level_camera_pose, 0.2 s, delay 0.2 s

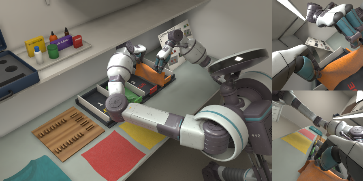R 181 948 1387, -18 96 -21, -64 -28 -72, 0, tips 20 52 152, 30 68 155, 6 59 151. L 52 947 1505, 7 95 32, -64 29 -72, 0, tips 19 -43 154, 26 -61 154, 5 -59 154. Base. Camera 1131, 1 63 78, 100 -2 0
R545737597482596479436472428000t500500500i500500500m500500500 L513737626507595532436529428000t500500500i500500500m500500500 B500500500

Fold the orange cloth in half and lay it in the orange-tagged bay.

R536738606481596478437471428000t504522491i499482492m500498499 L503737636506594534436530429000t505468488i503518493m501508496
